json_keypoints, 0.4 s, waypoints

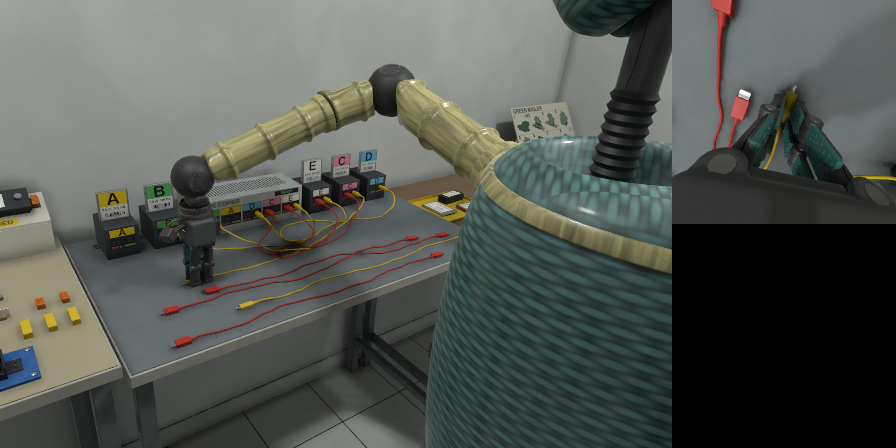R 762 -188 18, 0 0 -100, 88 -47 0, 11. Base. Camera 113 577 598, 36 -84 -41, -91 -42 6
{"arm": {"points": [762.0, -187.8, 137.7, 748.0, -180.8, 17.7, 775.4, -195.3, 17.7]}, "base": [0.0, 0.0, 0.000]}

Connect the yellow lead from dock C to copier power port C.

{"arm": {"points": [761.7, -187.6, 145.3, 752.2, -183.2, 25.3, 769.9, -192.6, 25.2]}, "base": [0.2, 0.0, 0.001]}
